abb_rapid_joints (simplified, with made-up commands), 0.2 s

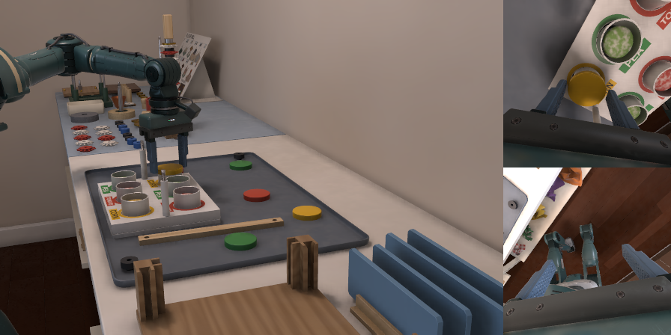R joints 121 50 -74 125 132 -109 85, 269 -175 296, -1 0 -100, 0 -100 0, 110. L joints 50 98 -53 116 94 -85 -15, 324 455 74, 0 0 -100, -57 -82 0, 66. Torso joints 255. Base. Camera 860 -734 448, -26 92 -29, 96 27 -2
T_ROB_R: MoveAbsJ [121.1,49.7,-73.7,124.7,131.8,-108.5,85.3], v10, fine, tool0;
T_ROB_R: g_MoveTo 110.0;
T_ROB_L: MoveAbsJ [50.0,98.0,-53.1,116.3,93.6,-85.2,-15.2], v10, fine, tool0;
T_ROB_L: g_MoveTo 65.9;
Set_torso [254.7];
Set_base [0.0,0.0,0.0];

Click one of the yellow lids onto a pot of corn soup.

T_ROB_L: MoveAbsJ [50.8,98.1,-51.8,116.2,94.6,-87.1,-15.3], v60, fine, tool0;
T_ROB_L: g_MoveTo 41.9;
Set_base [-0.1,-0.1,0.0];
